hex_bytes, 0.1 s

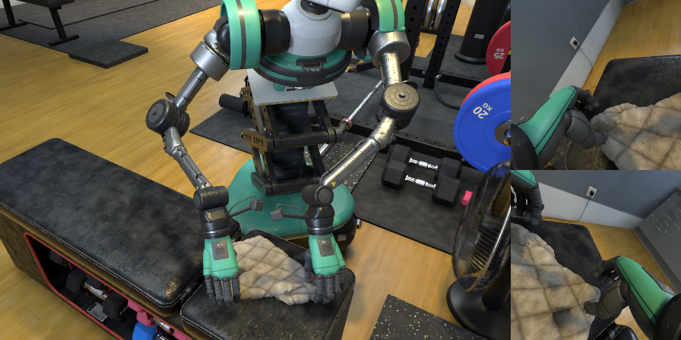R -50 768 571, 6 100 3, 18 2 -98, 52, tips 15 14 124, 21 80 126, 4 81 126, -13 81 121, -28 83 109. L 145 769 575, -8 100 1, -27 -3 96, 52, tips 15 -14 124, 21 -80 125, 4 -81 125, -12 -81 122, -28 -83 109. Camera 1268, 1 59 80, 100 -1 0

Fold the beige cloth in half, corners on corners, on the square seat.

7FD7F984F8008008007588008008008008008008008008008008008008008008007F680085D800800800758800800800800800800800800800800800800800800800
